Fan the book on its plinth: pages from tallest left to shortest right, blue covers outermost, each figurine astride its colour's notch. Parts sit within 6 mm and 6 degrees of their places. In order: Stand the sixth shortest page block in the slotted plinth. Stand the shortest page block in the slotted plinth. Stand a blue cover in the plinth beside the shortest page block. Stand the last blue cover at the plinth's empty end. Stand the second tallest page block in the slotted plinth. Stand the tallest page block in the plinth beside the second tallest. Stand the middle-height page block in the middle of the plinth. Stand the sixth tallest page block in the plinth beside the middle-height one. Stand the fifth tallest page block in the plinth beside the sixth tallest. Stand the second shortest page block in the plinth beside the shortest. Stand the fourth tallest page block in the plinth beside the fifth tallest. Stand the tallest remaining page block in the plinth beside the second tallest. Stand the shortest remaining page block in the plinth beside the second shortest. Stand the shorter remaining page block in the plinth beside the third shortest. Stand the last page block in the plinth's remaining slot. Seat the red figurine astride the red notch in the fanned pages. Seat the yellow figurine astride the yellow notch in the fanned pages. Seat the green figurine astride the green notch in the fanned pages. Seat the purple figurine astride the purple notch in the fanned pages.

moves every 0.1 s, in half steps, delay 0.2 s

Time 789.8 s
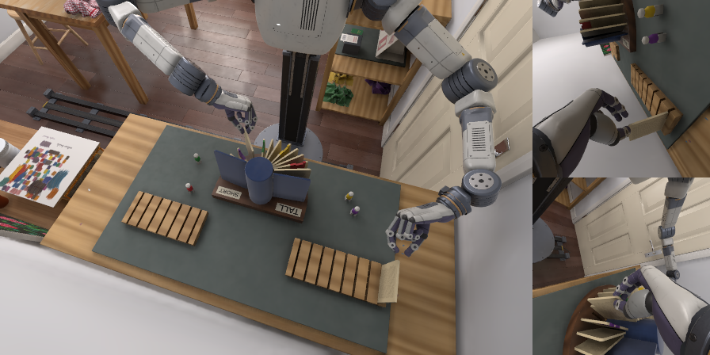C563 R484662372518590461594495533000t515540624i524555625m506555625r490542556l478541551e398605438 L585666282470551419594501465015t515468625i524438626m506438625r490460566l479461560e641633389

R502512467
R503510469497500497500
R504510477496500499500
R502510486496500499500
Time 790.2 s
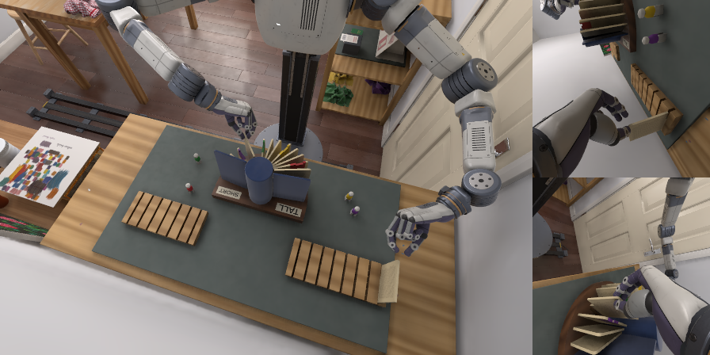C563 R484663368520589459594495534000t514540625i523554625m506555625r490543556l478541551e399607436 L585666282470551419594501465015t515468625i524438626m506438625r490460566l479461560e641633389

R500514494
R498518499
R498516506
R498508506504500501500e500496500
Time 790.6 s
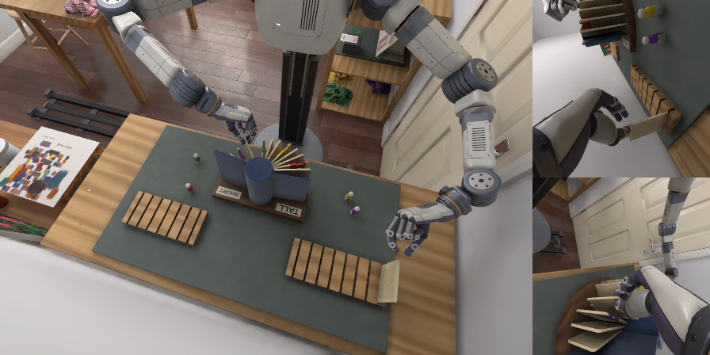C563 R484666365521588457594495535000t514540625i523554625m506555625r490543556l478541551e400609434 L585666282470551419594501465015t515468625i524438626m506438625r490460566l479461560e641633389

R501500493515500504500e515482473
R507494477525500508500
R508496478520500507500
hold
